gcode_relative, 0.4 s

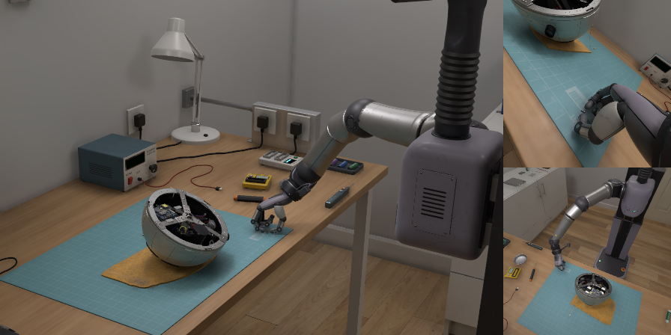R 573 -296 751, -11 33 -94, 94 33 0, 5, tips 15 27 90, 15 52 91, 5 36 62, -8 34 55. Camera -300 1353 1643, 46 -82 -36, -87 -50 2

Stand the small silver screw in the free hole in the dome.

G91 G1 X1.3 Y0.3 Z0.0 A0.1 B0.1 C6.0 S4.6
